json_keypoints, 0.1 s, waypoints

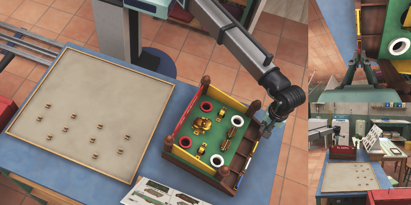R 709 -558 89, -1 0 -100, -99 15 1, 4. Base. Camera 468 -1203 1147, -16 48 -86, 93 37 4
{"arm": {"points": [709.7, -558.4, 209.5, 720.8, -560.2, 89.4, 697.2, -556.6, 89.5]}, "base": [0.0, 0.0, 0.000]}

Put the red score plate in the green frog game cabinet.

{"arm": {"points": [710.0, -558.2, 205.3, 719.3, -559.6, 85.3, 699.5, -556.6, 85.4]}, "base": [-0.2, 0.0, 0.000]}
